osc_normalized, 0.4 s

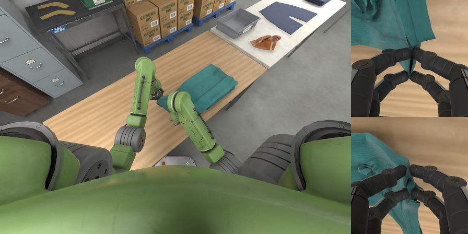R 361 -17 954, 16 -1 -99, -67 73 -12, 0, tips 19 -10 144, 18 6 144, -18 8 144, -18 -7 144. L 519 122 954, 11 -4 -99, -59 80 -9, 0, tips 18 9 145, 18 -6 143, -18 -8 144, -18 8 144. Base. Head 0 66. Camera 91 0 1582, 41 0 -91, 0 -100 0

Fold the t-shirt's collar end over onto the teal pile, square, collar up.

[0.107, -0.141, 0.279, -0.001, -0.064, 0.001, 1.00, 0.000, 0.000, 0.000, 0.000, 0.000, 0.000, 0.000, 0.000, 0.000, 0.000, 0.000, 0.000, 0.108, -0.137, 0.281, -0.011, -0.038, 0.003, 1.00, 0.000, 0.000, 0.000, 0.000, 0.000, 0.000, 0.000, 0.000, 0.000, 0.000, 0.000, 0.000, 0.000, 0.000, 0.000, 0.000, 0.000]
